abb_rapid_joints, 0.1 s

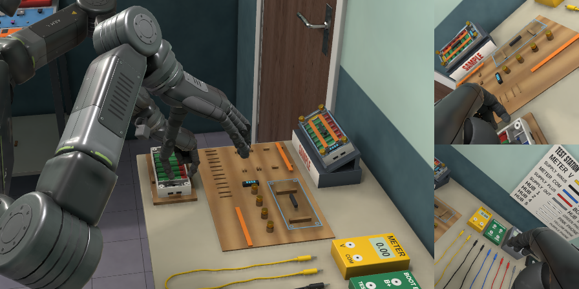R joints 126 56 -76 114 -91 99 -123, 434 -229 358, 0 0 -100, 100 0 0, 96, tips 15 -12 123, 21 106 124, 4 106 125, -13 107 122, -28 104 102. L joints 110 45 -116 129 47 -71 96, 444 144 61, 0 0 -100, -100 1 0, 16, tips 15 -25 124, 15 -69 125, 6 -44 74, -10 -40 66, -22 -39 60. Torso joints 217. Base. Camera 300 -1028 856, 16 84 -52, 98 -19 0
T_ROB_R: MoveAbsJ [126.2,56.2,-76.2,114.1,-90.8,98.5,-122.7], vmax, fine, tool0;
T_ROB_R: g_MoveTo 96.0;
T_ROB_R: Set_thumb [15.0,-12.0,123.1];
T_ROB_R: Set_index [21.1,105.6,124.2];
T_ROB_R: Set_middle [4.0,106.2,125.3];
T_ROB_R: Set_ring [-12.5,106.7,121.6];
T_ROB_R: Set_little [-28.1,104.4,102.2];
T_ROB_L: MoveAbsJ [110.0,44.5,-116.4,129.3,47.3,-70.8,96.0], vmax, fine, tool0;
T_ROB_L: g_MoveTo 15.8;
T_ROB_L: Set_thumb [14.9,-25.3,124.3];
T_ROB_L: Set_index [15.1,-68.6,125.3];
T_ROB_L: Set_middle [6.1,-43.5,74.3];
T_ROB_L: Set_ring [-9.5,-40.4,65.9];
T_ROB_L: Set_little [-21.5,-38.9,59.6];
Set_torso [217.4];
Set_base [0.0,0.0,0.0];

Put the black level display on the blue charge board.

T_ROB_R: MoveAbsJ [126.2,56.2,-76.2,114.1,-90.7,98.6,-122.7], vmax, fine, tool0;
T_ROB_R: Set_thumb [14.9,-11.9,123.1];
T_ROB_L: MoveAbsJ [110.7,42.3,-116.5,119.2,51.1,-64.9,89.6], vmax, fine, tool0;
T_ROB_L: g_MoveTo 31.4;
T_ROB_L: Set_thumb [14.9,-14.5,124.2];
T_ROB_L: Set_index [15.3,-79.1,125.2];
T_ROB_L: Set_middle [5.9,-43.5,73.9];
T_ROB_L: Set_little [-21.3,-39.0,59.4];
